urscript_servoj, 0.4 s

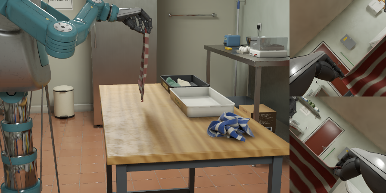R joints 54 43 -55 128 7 -72 61, 530 -135 349, 61 11 -79, 78 14 61, 0, tips 13 45 122, 17 54 125, 4 54 124. L joints 50 39 -51 128 2 -78 59, 531 143 349, 62 -6 -79, -78 7 -62, 0, tips 9 -51 121, 20 -39 121, 4 -56 128. Torso joints 459. Base. Camera 321 -1725 437, 12 97 -21, 99 -13 -1
servoj([0.9383, 0.7465, -0.9524, 2.2287, 0.1191, -1.2480, 1.0585]) # right
rq_move(255) # right
set_thumb([0.013, 0.045, 0.122]) # right
set_index([0.017, 0.054, 0.125]) # right
set_middle([0.004, 0.054, 0.124]) # right
servoj([0.8807, 0.6767, -0.8919, 2.2344, 0.0425, -1.3597, 1.0303]) # left
rq_move(255) # left
set_thumb([0.009, -0.051, 0.121]) # left
set_index([0.020, -0.039, 0.121]) # left
set_middle([0.004, -0.056, 0.128]) # left
set_torso([0.459])
set_base([0.000, 0.000, 0.0000])

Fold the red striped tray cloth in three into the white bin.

servoj([0.9323, 0.7618, -0.9467, 2.2389, 0.1218, -1.2427, 1.0625]) # right
rq_move(254) # right
set_thumb([0.018, 0.063, 0.113]) # right
set_index([0.020, 0.037, 0.117]) # right
set_middle([0.005, 0.049, 0.121]) # right
servoj([0.8852, 0.6666, -0.8972, 2.2394, 0.0372, -1.3741, 1.0273]) # left
set_thumb([0.018, -0.070, 0.112]) # left
set_index([0.019, -0.031, 0.117]) # left
set_middle([0.005, -0.042, 0.120]) # left
set_base([0.028, 0.054, 0.0001])
